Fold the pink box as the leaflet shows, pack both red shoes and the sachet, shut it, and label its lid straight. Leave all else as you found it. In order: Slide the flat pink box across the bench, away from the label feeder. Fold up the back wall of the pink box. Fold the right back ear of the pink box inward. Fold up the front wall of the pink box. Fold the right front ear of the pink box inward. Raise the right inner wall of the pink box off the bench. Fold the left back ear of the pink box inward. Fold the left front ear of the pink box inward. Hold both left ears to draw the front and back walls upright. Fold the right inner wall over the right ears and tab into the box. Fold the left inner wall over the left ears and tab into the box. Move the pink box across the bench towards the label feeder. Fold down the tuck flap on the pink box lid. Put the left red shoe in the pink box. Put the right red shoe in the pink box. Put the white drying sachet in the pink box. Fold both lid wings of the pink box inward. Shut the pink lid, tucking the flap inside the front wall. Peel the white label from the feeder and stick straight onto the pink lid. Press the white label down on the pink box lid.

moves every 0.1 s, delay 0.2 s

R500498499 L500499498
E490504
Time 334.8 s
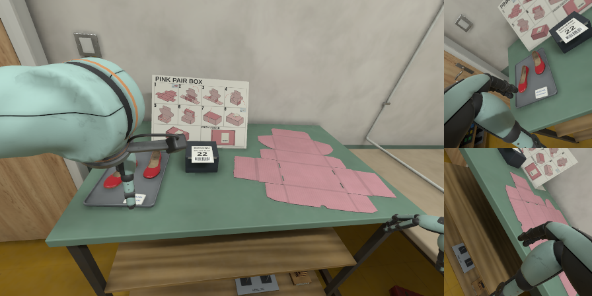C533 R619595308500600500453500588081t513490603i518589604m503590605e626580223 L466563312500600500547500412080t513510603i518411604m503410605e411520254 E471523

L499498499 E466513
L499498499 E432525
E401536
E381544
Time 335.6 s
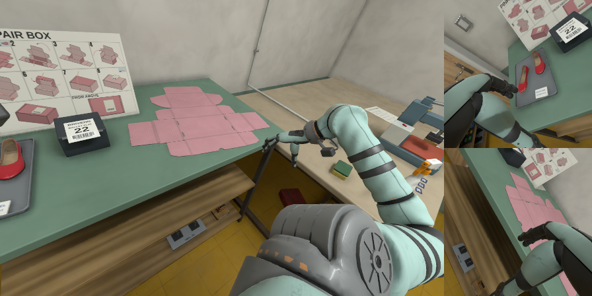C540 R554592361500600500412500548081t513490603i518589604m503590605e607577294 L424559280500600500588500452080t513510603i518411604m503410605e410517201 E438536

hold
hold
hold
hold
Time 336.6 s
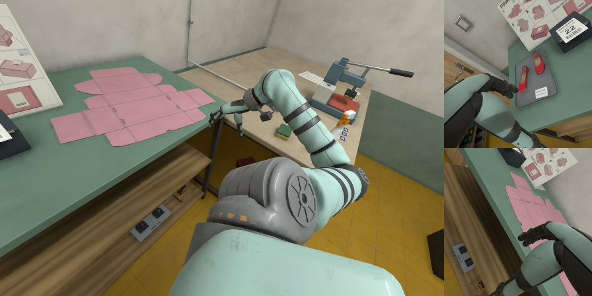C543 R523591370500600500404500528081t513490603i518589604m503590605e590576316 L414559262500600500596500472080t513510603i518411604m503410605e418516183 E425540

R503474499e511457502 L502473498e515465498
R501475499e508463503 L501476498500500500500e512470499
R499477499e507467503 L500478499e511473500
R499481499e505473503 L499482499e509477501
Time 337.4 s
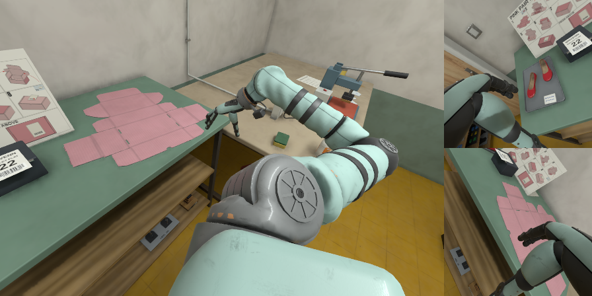C542 R513591373499600500404500528081t513490603i518589604m503590605e588562320 L405558265499600500596501472080t513510603i518411604m503410605e420507183 E425540

R500485499e504475503 L500487499500500499500e506479502
R500492499500500499500e502483502 L500494499e504487503
Re501493501 Le502496503
L499500499
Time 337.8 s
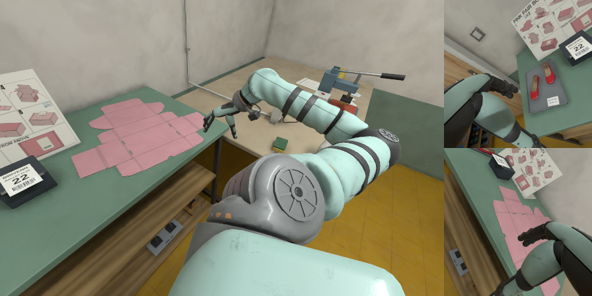C542 R508594374499600500404499527081t513490603i518589604m503590605e585560323 L400561266500600500596500473080t513510603i518411604m503410605e418507185 E425540

L499498499
hold
R501497498
L502497499500501501500
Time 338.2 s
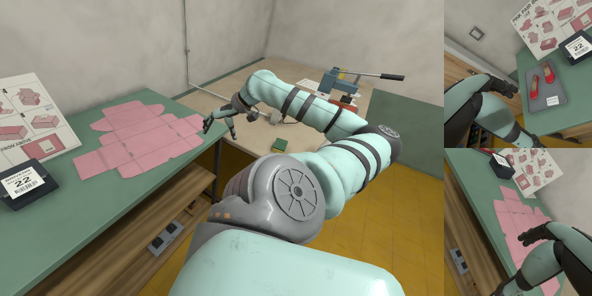C542 R508595374500600499404501527081t513490603i518589604m503590605e585559323 L399562266500600500596500473080t513510603i518411604m503410605e418507185 E425540

L503496504500504501500
L504494510499509502500e495510506
L505491516499514503500e490519507
L505488521500518504500e489523509
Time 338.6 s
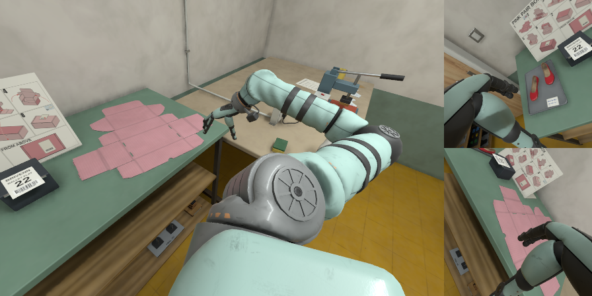C542 R508595374500600499404500527081t513490603i518589604m503590605e585559323 L400562267499600500595500470080t513510603i518411604m503410605e418507185 E425540

L504483522501520506500e487530510
L499479521502521507500e485540511
L491476516503520507500e485545509
L480476507503517507500e488549509
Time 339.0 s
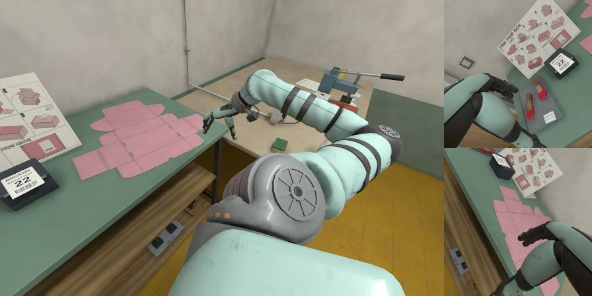C542 R508595374500600499404500527081t513490603i518589604m503590605e585559323 L401557276493600500584506447080t513510603i518411604m503410605e413517189 E425540

L466479496503513507500e491554508
L452489482503509506500e493559505
L441502467501504504500e497559502
L435521453498500501500e502561501
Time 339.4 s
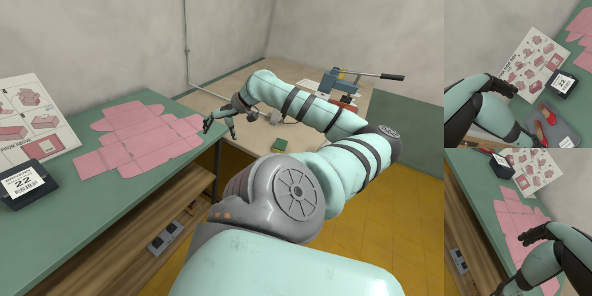C542 R508595374500600499404500527081t513490603i518589604m503590605e585559323 L392547280484598506566516427080t513510603i518411604m503410605e407539193 E425540

L436539442495498497500e507558499
L442558434492497493500e511556497
L454571431491496490500e514552497
L468577432490497489500e516546496
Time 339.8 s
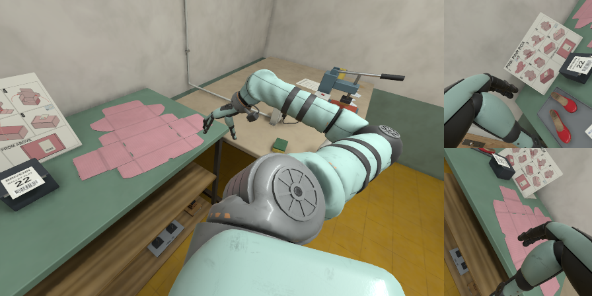C542 R508595374500600499404500527081t513490603i518589604m503590605e585559323 L361559258486599503565512425080t513510603i518411604m503410605e410571192 E425540

L482576437490499488500e516539496
L494568446492500488500e515532496
L501555458494500490500e512524497
L503538472495500493500e509515498
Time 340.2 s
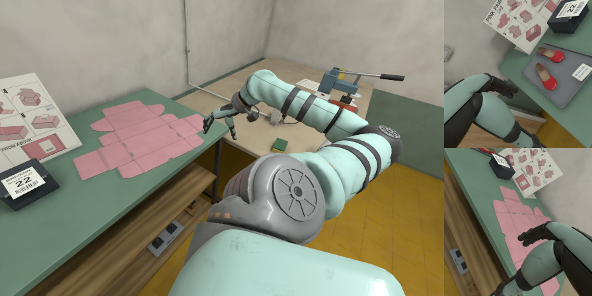C542 R508595374500600500404500527081t513490603i518589604m503590605e585559323 L350589233502600491567492426080t513510603i518411604m503410605e415585191 E425540

L503520485497500496500e504507499
L502505494e501502500
hold
hold
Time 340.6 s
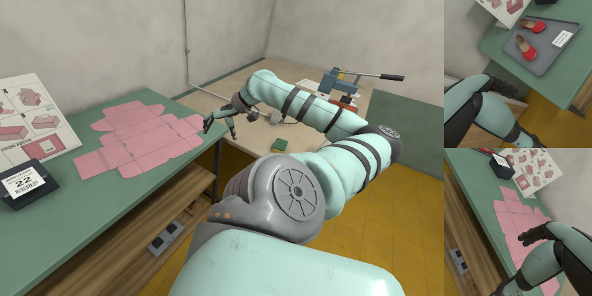C542 R508595374500600500404500527081t513490603i518589604m503590605e585559323 L350607220514598485565480427080t513510603i518411604m503410605e419593190 E425540

hold
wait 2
L501497498
hold
L501498498
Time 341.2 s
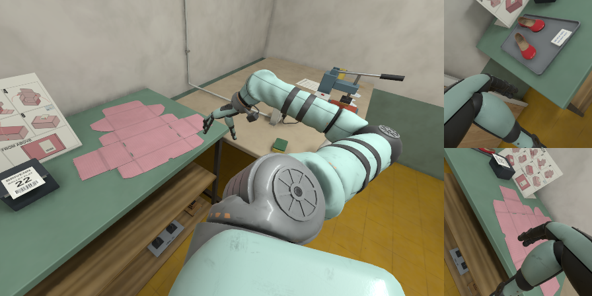C542 R508595374500600499404500527081t513490603i518589604m503590605e585559323 L350607220514598485565479427080t513510603i518411604m503410605e419593189 E425540

hold
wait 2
R499500499
R496504499499501501500e498508502
R491510499497502502500e496517504
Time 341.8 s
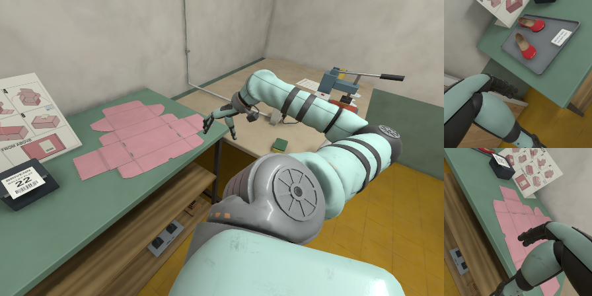C542 R508595374500600499404500527081t513490603i518589604m503590605e585559323 L351607219514598485565479427080t513510603i518411604m503410605e419593189 E425540

R485516498496503503500e491524507
R478520497495504504500e486532509
R470523496494504505500e481537511
R461524494493504505500e475537514
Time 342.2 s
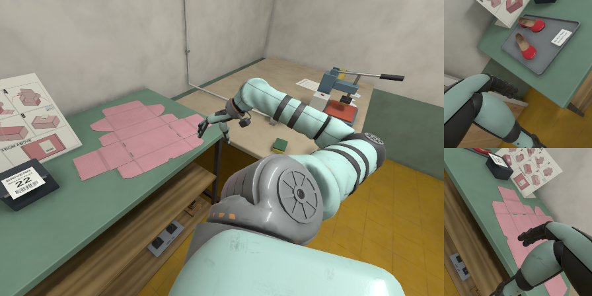C542 R502601374497600495405498531081t513490603i518589604m503590605e583565325 L351607219514598485565479427080t513510603i518411604m503410605e419593189 E425540

R452525490492504505500e467541516
R442522486492503505500e459544516
R433518482493501505500e450542517
R427513474493499503500e443537518
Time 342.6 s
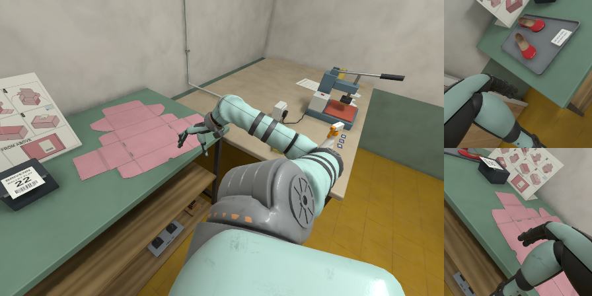C542 R482613371489598483407496537081t513490603i518589604m503590605e572583331 L351607219514598485565479427080t513510603i518411604m503410605e419593189 E425540

R427509464492496500500e437530518
R430506455493492496500e433522517
R436502451495489492500e430512515
R443496452499488490500e430504513
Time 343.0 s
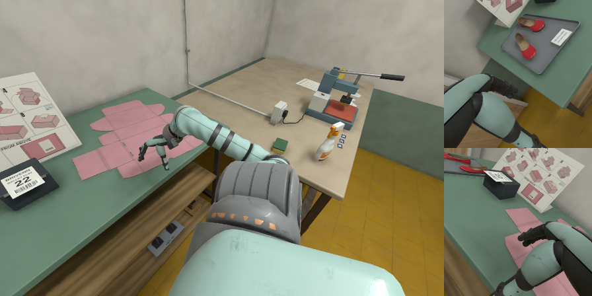C542 R451619358489595471406499534081t513490603i518589604m503590605e548598339 L351607219514598484565479427080t513510603i518411604m503410605e419593189 E425540

R450490455503490490500e432497510
R456487460506492491500e438491507
R463484467509493493500e443486505
R470482473511494494500e450483503
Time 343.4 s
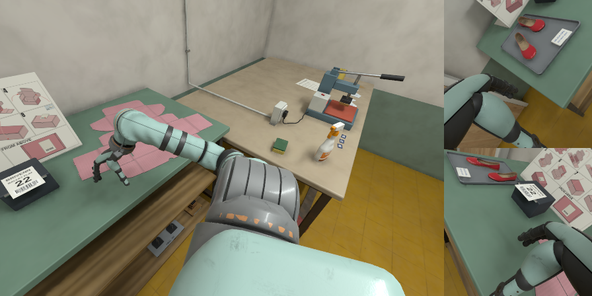C542 R426618338508595471403514518081t513490603i518589604m503590605e518601346 L351607219514598484565479427080t513510603i518411604m503410605e420593189 E425540

R475481479511496495500
R480482484510498497500
R486485488509499498500
R491488492507499499500
